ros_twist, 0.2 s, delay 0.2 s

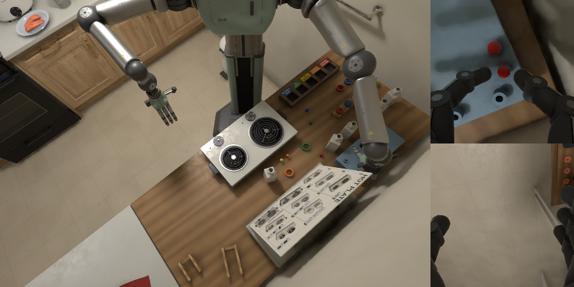R 388 -342 183, 0 0 -100, 78 62 0, 115, tips 0 -67 145, 23 66 147, 0 66 147, -23 66 147. L 564 597 70, -11 22 -97, 96 26 -5, 23, tips 0 22 145, 23 -103 129, 0 -19 147, -23 -101 131. Base. Camera 964 122 1204, -38 -17 -91, -13 98 -13

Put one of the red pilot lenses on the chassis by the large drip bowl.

right_twist: {linear: {x: -0.001, y: -0.002, z: 0.000}, angular: {x: 0.00, y: 0.00, z: 0.00}}
right_gripper: {position: 0.115}
right_thumb: {thumb_x: 0.000, thumb_y: 0.000, thumb_z: 0.000}
right_index: {index_x: 0.000, index_y: 0.000, index_z: 0.000}
right_middle: {middle_x: 0.000, middle_y: 0.000, middle_z: 0.000}
right_ring: {ring_x: 0.000, ring_y: 0.000, ring_z: 0.000}
left_twist: {linear: {x: -0.002, y: -0.001, z: -0.013}, angular: {x: 0.00, y: 0.00, z: 0.00}}
left_gripper: {position: 0.023}
left_thumb: {thumb_x: 0.000, thumb_y: 0.000, thumb_z: 0.000}
left_index: {index_x: 0.000, index_y: 0.000, index_z: 0.000}
left_middle: {middle_x: 0.000, middle_y: 0.000, middle_z: 0.000}
left_ring: {ring_x: 0.000, ring_y: 0.000, ring_z: 0.000}
cmd_vel: {linear: {x: 0.000, y: 0.000}, angular: {z: 0.00}}
